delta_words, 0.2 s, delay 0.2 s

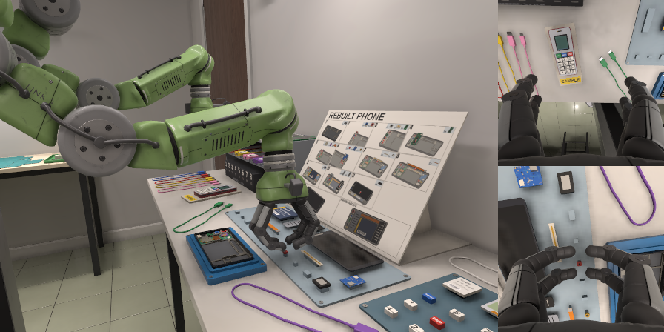R 57 275 569, 4 98 -17, -97 -1 -26, 13, tips 18 -15 131, 18 14 131, -18 14 130, -18 -14 131. L -145 130 997, 0 100 0, 36 0 -93, 126, tips 18 74 147, 18 -74 147, -18 -74 147, -18 74 147. Base. Camera 303, -1 19 98, 100 5 0

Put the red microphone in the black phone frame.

R right 7 down 5 near 4 ccw 7 tipright 1 open 1t500500500i500500500m500500500r500500500 L right 0 B500500500
